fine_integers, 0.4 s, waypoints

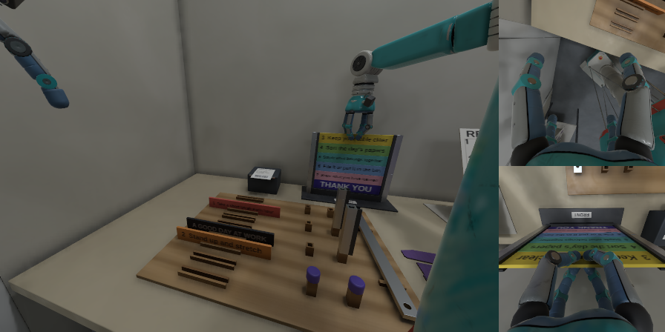R 300 -737 232, 1 0 -100, 95 -31 1, 10, tips 0 -12 123, 12 0 123, 0 11 123, -11 0 123. L 419 6 325, 0 0 -100, 0 -100 0, 126, tips 0 73 123, 73 0 123, 0 -73 123, -73 0 123. Base. Head -46 17. Camera 142 -67 310, 66 -68 -30, -72 -70 0
29994,-73732,23223,25446,18411,119,991,0,-1196,12252,1202,0,12336,0,1135,12283,-1122,0,12283,41860,614,32471,-31413,-7,33,12610,0,7271,12312,7280,0,12308,0,-7278,12309,-7280,0,12308,0,0,0,-8000,3019

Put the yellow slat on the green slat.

29646,-73373,26723,25447,18419,313,4452,0,-3105,12256,3097,0,12237,0,3023,12283,-3117,0,12283,41852,652,32517,-31409,-3,19,12610,0,7274,12311,7281,0,12308,0,-7281,12308,-7280,0,12308,29,-2,-1,-8002,3019
